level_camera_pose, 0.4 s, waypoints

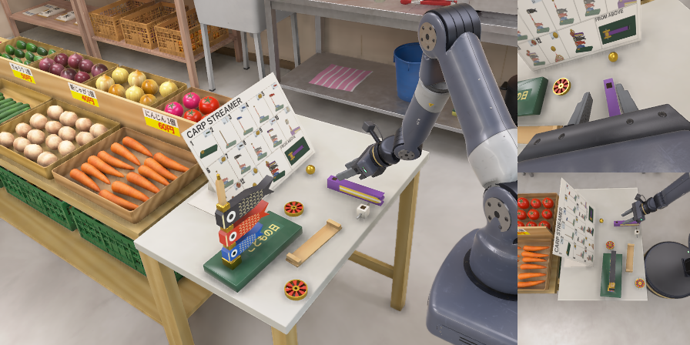R 165 867 1169, -64 64 43, 56 0 83, 46. Base. Camera 948, -6 59 81, 100 10 0
R541717542436564543556500583046 B500500500

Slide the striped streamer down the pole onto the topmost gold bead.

R543718544438564545560501580046
